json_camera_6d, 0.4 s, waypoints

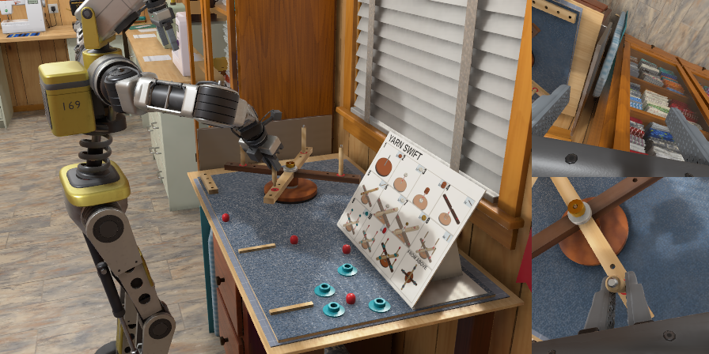R 23 -33 1661, 38 58 72, 78 22 -59, 13. L -326 -452 1981, 26 84 47, -43 -34 84, 110. Base. Camera 778, -2 -92 -39
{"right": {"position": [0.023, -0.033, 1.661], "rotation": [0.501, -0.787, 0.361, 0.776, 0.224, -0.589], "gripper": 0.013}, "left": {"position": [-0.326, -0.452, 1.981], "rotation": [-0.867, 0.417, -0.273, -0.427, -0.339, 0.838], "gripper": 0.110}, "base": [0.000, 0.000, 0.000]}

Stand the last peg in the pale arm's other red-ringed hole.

{"right": {"position": [0.023, -0.029, 1.665], "rotation": [0.501, -0.786, 0.362, 0.777, 0.223, -0.589], "gripper": 0.000}, "left": {"position": [-0.326, -0.452, 1.981], "rotation": [-0.867, 0.414, -0.276, -0.429, -0.343, 0.835], "gripper": 0.110}, "base": [0.000, 0.000, 0.000]}
